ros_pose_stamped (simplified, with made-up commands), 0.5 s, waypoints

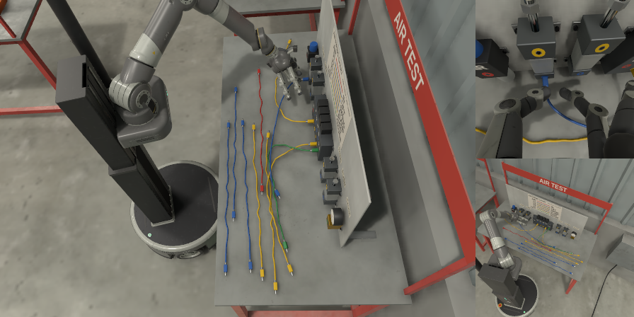R 762 172 100, 61 -23 -76, -36 -93 -1, 15, tips 0 -20 174, 30 125 157, 0 19 178, -30 126 155. Base. Camera 342 -923 1368, 3 50 -87, 97 -21 -8
pose: {position: {x: 0.7619, y: 0.1716, z: 0.0996}, orientation: {x: 0.922, y: -0.172, z: 0.343, w: 0.060}}
gripper: {position: 0.0153}
thumb: {thumb_x: 0.0000, thumb_y: -0.0195, thumb_z: 0.1742}
index: {index_x: 0.0303, index_y: 0.1252, index_z: 0.1565}
middle: {middle_x: 0.0000, middle_y: 0.0191, middle_z: 0.1776}
ring: {ring_x: -0.0303, ring_y: 0.1264, ring_z: 0.1550}
base: {forward: 0.0000, left: 0.0000, turn_left: 0.000}

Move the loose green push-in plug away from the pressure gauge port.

pose: {position: {x: 0.6715, y: 0.0364, z: 0.1180}, orientation: {x: 0.887, y: -0.303, z: 0.330, w: 0.110}}
gripper: {position: 0.0197}
thumb: {thumb_x: 0.0000, thumb_y: -0.0223, thumb_z: 0.1757}
index: {index_x: 0.0303, index_y: 0.1243, index_z: 0.1565}
middle: {middle_x: 0.0000, middle_y: 0.0203, middle_z: 0.1776}
ring: {ring_x: -0.0303, ring_y: 0.1254, ring_z: 0.1570}
